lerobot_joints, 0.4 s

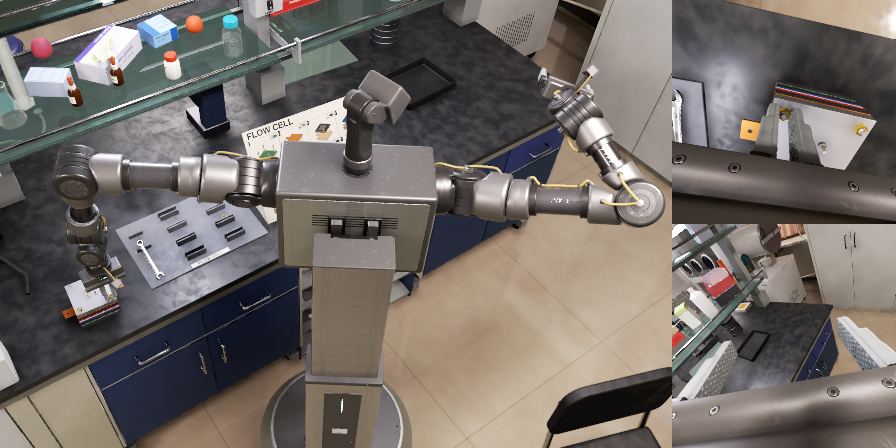R joints 61 113 -19 139 -61 -16 -28, 404 -540 644, 93 -22 -29, -28 -94 -18, 110. L joints 27 103 -111 99 -6 3 119, 57 681 88, 0 0 -100, -55 83 0, 12. Torso joints 925. Base. Camera -1045 56 1710, 65 -1 -76, 3 -100 3
{"right_j1.pos": 60.9, "right_j2.pos": 113.2, "right_j3.pos": -19.4, "right_j4.pos": 139.4, "right_j5.pos": -61.3, "right_j6.pos": -15.9, "right_j7.pos": -28.2, "right_grip.pos": 100, "left_j1.pos": 26.8, "left_j2.pos": 102.5, "left_j3.pos": -111.1, "left_j4.pos": 98.8, "left_j5.pos": -6.2, "left_j6.pos": 2.6, "left_j7.pos": 118.8, "left_grip.pos": 11, "t1.pos": 924.9, "forward.pos": 0.0, "left.pos": 0.0, "turn_left.pos": 0.0}

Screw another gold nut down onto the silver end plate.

{"right_j1.pos": 61.6, "right_j2.pos": 113.2, "right_j3.pos": -20.2, "right_j4.pos": 139.5, "right_j5.pos": -61.2, "right_j6.pos": -16.1, "right_j7.pos": -28.4, "right_grip.pos": 100, "left_j1.pos": 23.7, "left_j2.pos": 102.1, "left_j3.pos": -109.3, "left_j4.pos": 98.8, "left_j5.pos": -4.8, "left_j6.pos": 2.4, "left_j7.pos": 66.2, "left_grip.pos": 8, "t1.pos": 926.4, "forward.pos": 0.0, "left.pos": 0.0, "turn_left.pos": 0.0}
